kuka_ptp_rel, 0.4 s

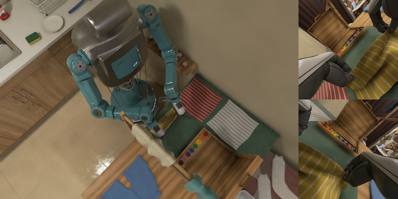R joints 37 16 -48 85 5 -71 50, 548 -114 862, 3 0 -100, 100 -5 3, 0, tips 16 42 122, 22 56 124, 5 57 125. L joints 34 11 -46 86 3 -71 44, 531 71 860, 3 0 -100, -100 5 -3, 0, tips 16 -42 123, 21 -56 125, 4 -57 125. Torso joints 380. Base. Camera 755 -288 2226, -30 19 -94, 66 75 -6

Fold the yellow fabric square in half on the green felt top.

R: PTP_REL {A1 3.09, A2 -3.36, A3 0.02, A4 -10.47, A5 1.05, A6 5.10, A7 -1.88}
L: PTP_REL {A1 2.88, A2 -2.22, A3 0.48, A4 -9.45, A5 1.40, A6 5.26, A7 -1.77}
